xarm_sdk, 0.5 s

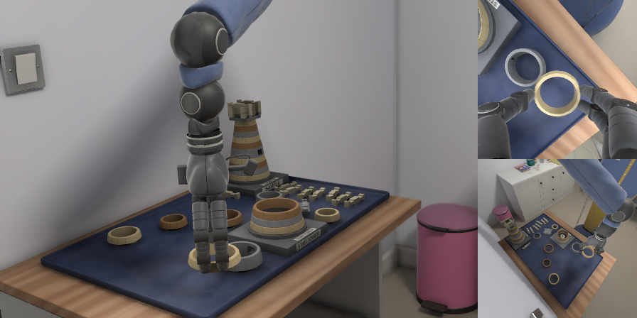R 624 168 76, 0 -1 -100, -61 79 -1, 81, tips 0 -53 177, 15 50 178, -15 50 178. Base. Camera -23 945 515, 58 -77 -27, -81 -58 -7
arm.set_servo_cartesian([624.0, 168.4, 75.7, -179.6, 0.0, -142.6])
arm.set_gripper_position(449)
arm.move_thumb(0.0, -53.1, 176.8)
arm.move_index(15.2, 49.7, 178.4)
arm.move_middle(-15.2, 50.0, 178.1)
base.move(0.0, 0.0, 0.0)

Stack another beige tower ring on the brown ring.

arm.set_servo_cartesian([630.0, 68.1, 134.9, -179.7, -0.2, -138.2])
arm.set_gripper_position(366)
arm.move_thumb(0.0, -43.3, 175.6)
arm.move_index(15.2, 42.6, 177.7)
arm.move_middle(-15.2, 42.2, 177.8)
base.move(0.2, 0.2, 0.0)
